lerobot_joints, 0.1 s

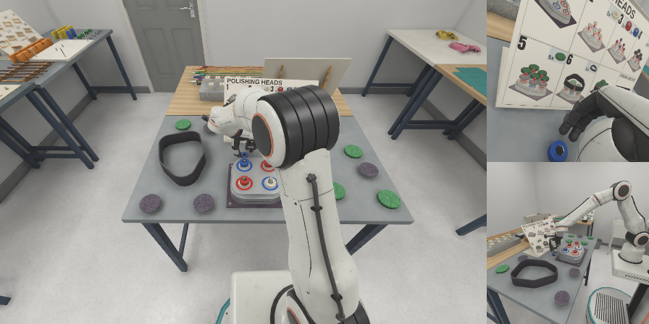R joints -22 29 100 -63 54 85, 682 132 38, -1 0 -100, 72 -69 -1, 46, tips 21 33 177, 34 100 178, 9 100 178, -14 57 94, -30 55 84. Torso joints 528. Base. Camera 20 155 713, 66 -2 -75, -3 -100 0
{"j1.pos": -22.0, "j2.pos": 29.3, "j3.pos": 99.6, "j4.pos": -63.2, "j5.pos": 53.6, "j6.pos": 85.0, "grip.pos": 33, "thumb_x.pos": 21.2, "thumb_y.pos": 33.0, "thumb_z.pos": 176.8, "index_x.pos": 34.2, "index_y.pos": 99.9, "index_z.pos": 178.3, "middle_x.pos": 9.3, "middle_y.pos": 100.0, "middle_z.pos": 178.3, "ring_x.pos": -13.7, "ring_y.pos": 57.2, "ring_z.pos": 94.0, "little_x.pos": -30.2, "little_y.pos": 55.5, "little_z.pos": 84.1, "t1.pos": 528.2, "forward.pos": 0.0, "left.pos": 0.0, "turn_left.pos": 0.0}

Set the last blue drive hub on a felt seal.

{"j1.pos": -22.0, "j2.pos": 30.7, "j3.pos": 100.2, "j4.pos": -64.4, "j5.pos": 52.0, "j6.pos": 87.9, "grip.pos": 34, "thumb_x.pos": 21.1, "thumb_y.pos": 33.1, "thumb_z.pos": 176.1, "index_x.pos": 34.2, "index_y.pos": 99.9, "index_z.pos": 178.2, "middle_x.pos": 9.4, "middle_y.pos": 100.0, "middle_z.pos": 178.3, "ring_x.pos": -13.7, "ring_y.pos": 57.3, "ring_z.pos": 94.2, "little_x.pos": -29.9, "little_y.pos": 55.5, "little_z.pos": 84.1, "t1.pos": 528.3, "forward.pos": 0.0, "left.pos": 0.0, "turn_left.pos": 0.0}
